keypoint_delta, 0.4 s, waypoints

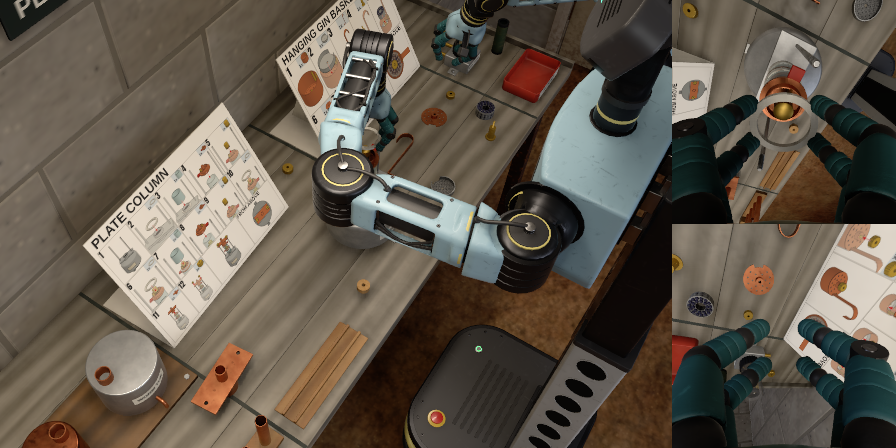R 260 1117 1264, -22 94 25, -95 -26 14, 22, tips 19 -19 131, 19 19 131, -19 19 131, -19 -19 131. L 64 1076 970, 0 100 0, 98 0 -18, 40, tips 19 28 131, 19 -28 131, -19 -29 131, -19 29 131. Base. Camera 1358, 0 82 58, 100 0 0

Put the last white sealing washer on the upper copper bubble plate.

R500500500504501499495499500t500500500i500500500m500500500r500500500 L499538499486499505514499500t500493499i500513497m500513497r500488497 B500500500
